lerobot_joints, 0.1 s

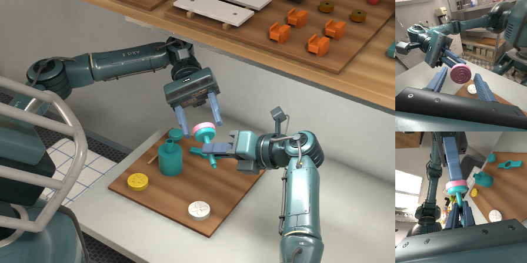R joints 92 23 -82 68 -26 75 -21, 483 39 179, -40 85 -35, 66 0 -75, 11. L joints 97 37 -89 65 -16 87 -106, 504 95 199, -37 -87 -32, -79 48 -39, 62. Torso joints 293. Base. Camera -102 -718 1007, 46 63 -63, 80 -60 -1
{"right_j1.pos": 91.7, "right_j2.pos": 23.2, "right_j3.pos": -82.4, "right_j4.pos": 68.2, "right_j5.pos": -25.7, "right_j6.pos": 74.9, "right_j7.pos": -21.4, "right_grip.pos": 10, "left_j1.pos": 97.0, "left_j2.pos": 36.9, "left_j3.pos": -89.4, "left_j4.pos": 64.8, "left_j5.pos": -16.3, "left_j6.pos": 87.2, "left_j7.pos": -106.2, "left_grip.pos": 57, "t1.pos": 293.3, "forward.pos": 0.0, "left.pos": 0.0, "turn_left.pos": 0.0}

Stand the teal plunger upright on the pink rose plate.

{"right_j1.pos": 91.9, "right_j2.pos": 23.2, "right_j3.pos": -82.8, "right_j4.pos": 68.4, "right_j5.pos": -25.6, "right_j6.pos": 74.2, "right_j7.pos": -19.8, "right_grip.pos": 0, "left_j1.pos": 97.7, "left_j2.pos": 36.8, "left_j3.pos": -89.2, "left_j4.pos": 61.0, "left_j5.pos": -16.9, "left_j6.pos": 90.9, "left_j7.pos": -106.2, "left_grip.pos": 57, "t1.pos": 293.4, "forward.pos": 0.0, "left.pos": 0.0, "turn_left.pos": 0.0}
